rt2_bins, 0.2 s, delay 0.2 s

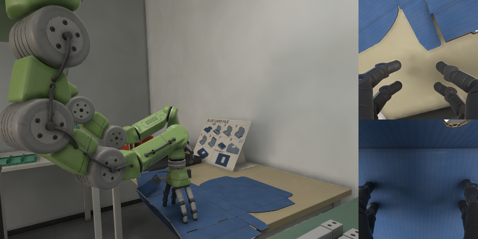R 443 -33 15, 0 0 -100, 1 100 0, 126, tips 19 -74 147, 18 74 147, -18 74 147, -18 -75 146. L 646 269 87, 24 -4 -97, -86 46 -23, 52, tips 19 34 146, 18 -34 146, -18 -34 147, -18 34 146. Base. Camera 58 -738 388, 49 87 -7, 87 -50 -4

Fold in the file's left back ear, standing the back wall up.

0 127 128 128 128 117 128 0 128 129 128 128 128 128 128 128 128 128 128 128 128 128 128 128 128 128 150 128 128 128 128 128 128 128 128 128 128 128 128 128 128 128
